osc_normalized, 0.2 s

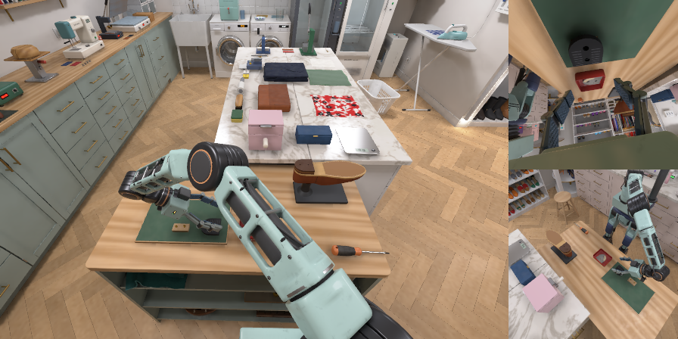R 458 278 100, 10 -75 -65, 99 16 -3, 93. Base. Camera 2 136 765, 72 1 -69, 2 -100 0

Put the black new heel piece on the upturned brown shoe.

[-0.004, 0.079, -0.019, -0.074, -0.029, -0.142, -0.37, 0.000, 0.000, 0.000]
